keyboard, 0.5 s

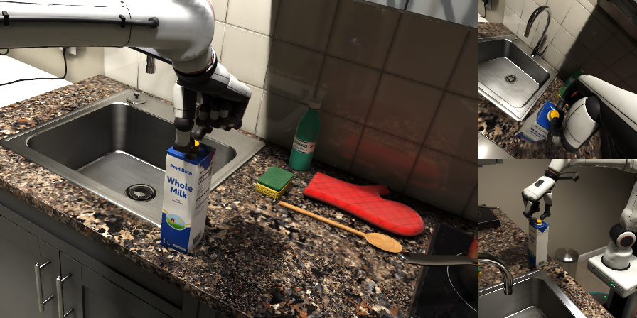R -17 418 730, 0 100 1, 40 -1 91, 9, tips 24 43 154, 25 84 157, 9 63 90, -14 59 80, -31 59 73. Camera 1560, 8 51 86, 99 -15 0

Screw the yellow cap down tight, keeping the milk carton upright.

> a1 f7 s1 e3 x9 index 0 1 0 middle 0 0 -1 ring -1 1 0
